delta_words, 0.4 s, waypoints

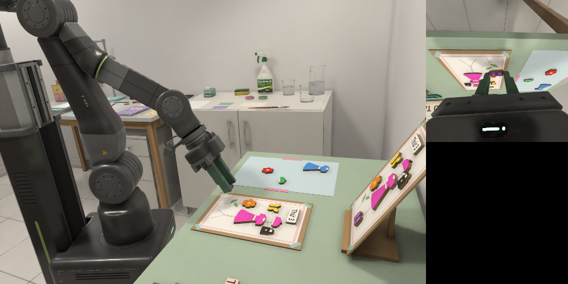R 2 344 672, 49 86 -15, 30 -1 95, 31. Base. Camera 391, -3 33 94, 99 10 0

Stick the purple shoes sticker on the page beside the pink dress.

R left 23 down 9 near 56 cw 7 close 1
